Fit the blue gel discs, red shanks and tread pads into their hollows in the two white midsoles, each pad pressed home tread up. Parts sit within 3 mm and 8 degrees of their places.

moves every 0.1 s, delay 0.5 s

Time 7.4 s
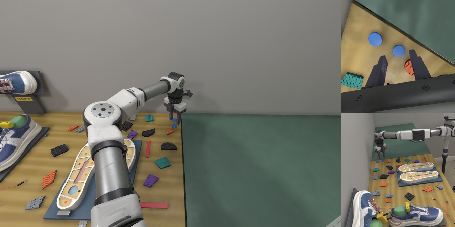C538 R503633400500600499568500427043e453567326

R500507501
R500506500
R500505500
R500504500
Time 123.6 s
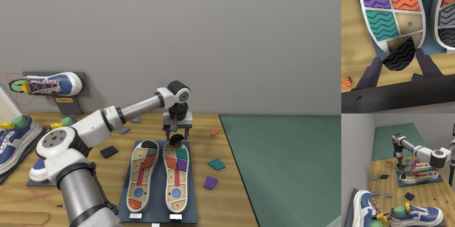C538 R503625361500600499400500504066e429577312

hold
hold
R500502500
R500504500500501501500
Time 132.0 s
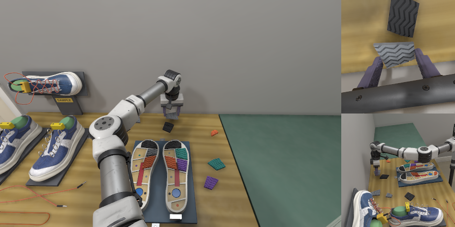C538 R499630410498599513401500488062e453579327

R502496462499463499500
R502497462499463499500e488489491
R501499461499463500500e489486491
R501500461500463500500e489484490
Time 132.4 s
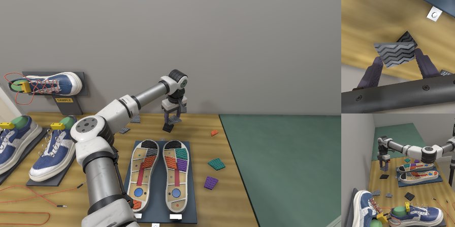C538 R500625394491599511422499438062e444576323

R502500462500463500500e490479489
R502500462499463499500
R502501461499463499500
R502501462499463500500
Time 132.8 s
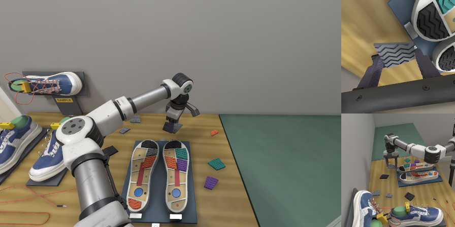C538 R500623377487599504466500406062e439573319

R502501462500463500500
R502501462500463500500
R502501462500463500500
R502502462500463499500
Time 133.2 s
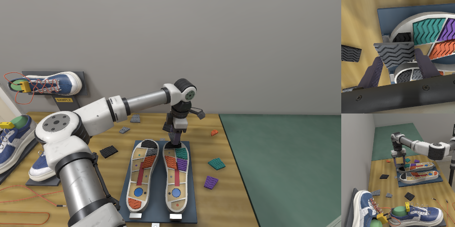C538 R501623361486599497521500402062e434566314

R502503462500464499500
R502504464499465499500
R502505469499470500500
R501506475500475500500
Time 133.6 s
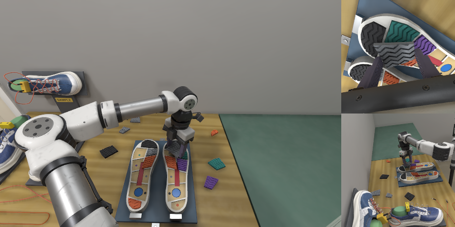C538 R501623344489599491569501428062e428564309

R501507483500483500500e493502492
R500507490500491500500
R500504496500496500500
R500501499
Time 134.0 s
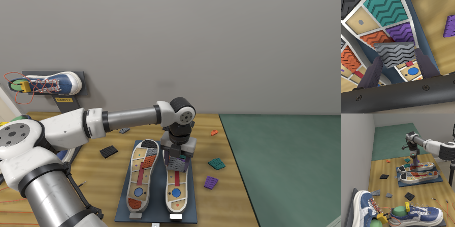C538 R502625328496599487596501473062e422561302

hold
hold
R500502501500502500500
R500503501
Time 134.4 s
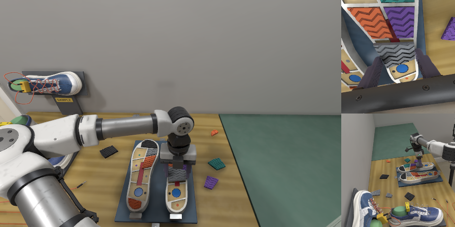C538 R502627321498599487600501494063e419561298

R500504501500502499500
R500503500
R500503500500500500500
R500504500
R500505500
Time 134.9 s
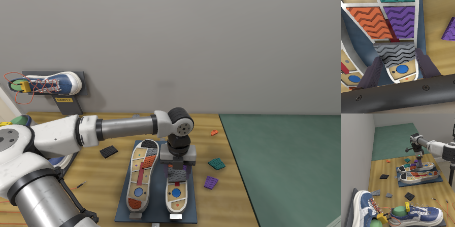C538 R502628321498599487600501493063e419562298

R500505500
R500508500
R500511500
R500513500
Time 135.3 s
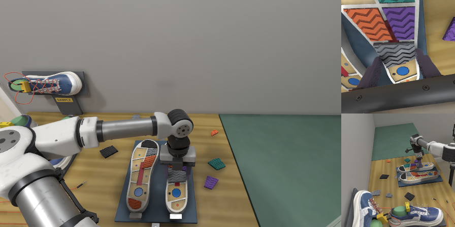C538 R502629321499599487600500492063e419563298

R500516500
hold
hold
R500509500
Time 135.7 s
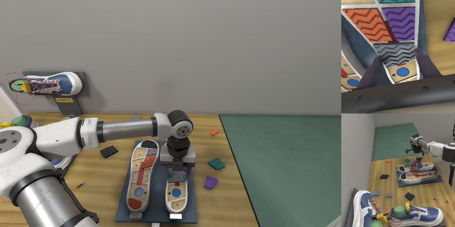C538 R502630322499599487600500492063e419563299

R500504500498500500510
R500502500499500500506
R500501501
hold
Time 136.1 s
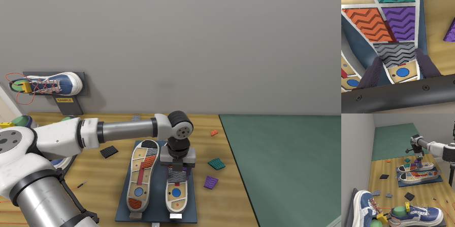C538 R502631322499599488600500492063e419563299

hold
hold
hold
hold
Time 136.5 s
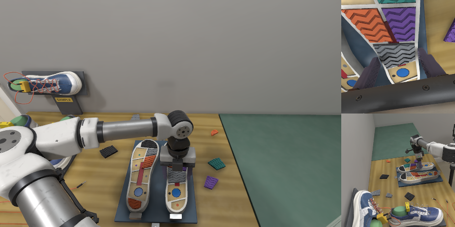C538 R502630321499599487600500492073e419563298

R501495500
R503490503500502500500
R510488514500506500500
R519490526501510500468
R527493535502514500500
R530496540503516500500
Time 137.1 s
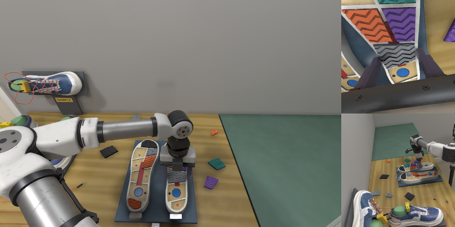C538 R502630321499599487600500492069e419563298

R531498541503517499500
R532499542503517499500
R532499542503517499500
R532500542503517499500
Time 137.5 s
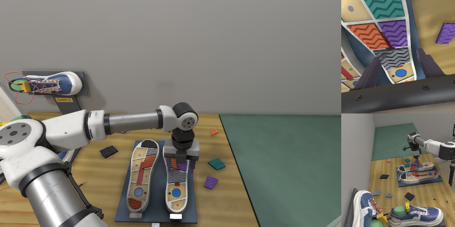C538 R507626327498599487599500484069e424561304

R531501543503517498500
R532502543503517498500
R532504542503517498500
R531506542503517498500
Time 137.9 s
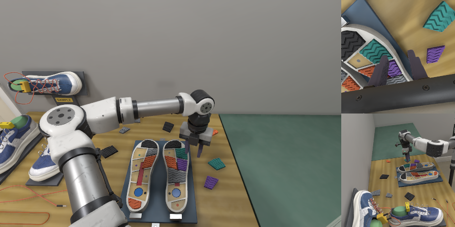C538 R520625345496600491592500460037e439562317

R530509541502517498500
R528513538502516498500
R522517531502512498500
R516519522502509499500
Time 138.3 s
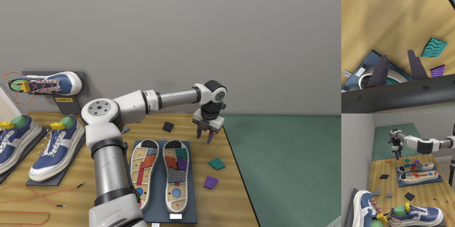C538 R535625363496600495578500438037e456564327

R509516513502505499500
R503512506
R500507502
R500502500500500500500
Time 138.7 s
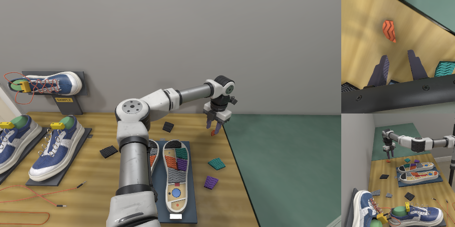C538 R548629380498600497560499420037e473569333

R500500500
hold
hold
R500503500
